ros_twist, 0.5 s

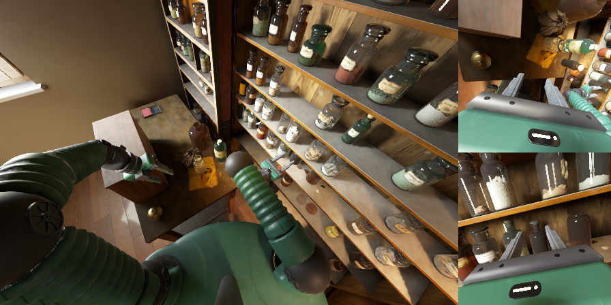R 509 -379 127, 45 -89 8, -89 -45 0, 54. L 412 234 255, 13 -36 -93, 32 -87 38, 54. Base. Camera 104 -6 848, 56 -6 -83, -11 -99 0

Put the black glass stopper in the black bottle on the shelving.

right_twist: {linear: {x: -0.006, y: 0.011, z: -0.001}, angular: {x: 0.00, y: 0.00, z: 0.00}}
right_gripper: {position: 0.054}
left_twist: {linear: {x: 0.000, y: 0.000, z: 0.000}, angular: {x: 0.00, y: 0.00, z: 0.00}}
left_gripper: {position: 0.054}
cmd_vel: {linear: {x: 0.000, y: 0.000}, angular: {z: 0.000}}
